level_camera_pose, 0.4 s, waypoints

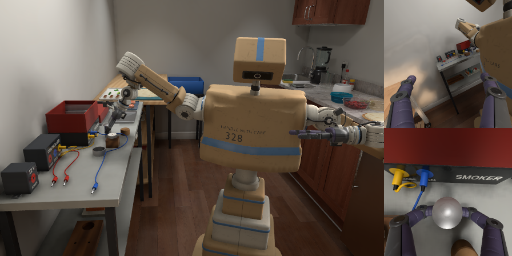R -420 496 1298, -52 85 -6, -10 0 99, 25, tips 0 -23 130, 0 19 130. L 355 310 833, -98 7 17, 18 27 95, 126, tips 0 75 146, 0 -74 147. Base. Camera 525, 1 34 94, 100 -3 0
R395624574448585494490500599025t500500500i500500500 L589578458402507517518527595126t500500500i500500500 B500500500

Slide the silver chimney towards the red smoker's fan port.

R395624574448585494490500599030t500497500i500503500
